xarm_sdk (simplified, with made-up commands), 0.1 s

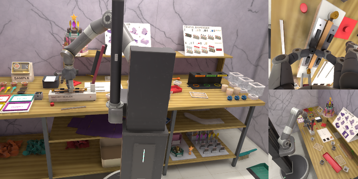R 429 495 97, 14 7 -99, 89 43 15, 15, tips 0 -23 158, 30 110 169, 0 16 161, -30 108 169. Base. Camera -1008 149 739, 91 -8 -40, -6 -100 7
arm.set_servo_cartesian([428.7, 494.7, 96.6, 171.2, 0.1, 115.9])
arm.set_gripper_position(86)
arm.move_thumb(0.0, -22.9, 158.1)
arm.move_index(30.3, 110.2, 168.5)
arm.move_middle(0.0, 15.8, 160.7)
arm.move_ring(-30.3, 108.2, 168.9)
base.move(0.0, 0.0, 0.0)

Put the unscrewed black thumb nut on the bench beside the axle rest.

arm.set_servo_cartesian([428.7, 494.9, 99.9, 171.2, 0.0, 115.6])
arm.set_gripper_position(3)
arm.move_thumb(0.0, -14.4, 154.1)
arm.move_index(30.3, 107.3, 170.5)
arm.move_middle(0.0, 2.3, 153.2)
arm.move_ring(-30.3, 102.1, 173.0)
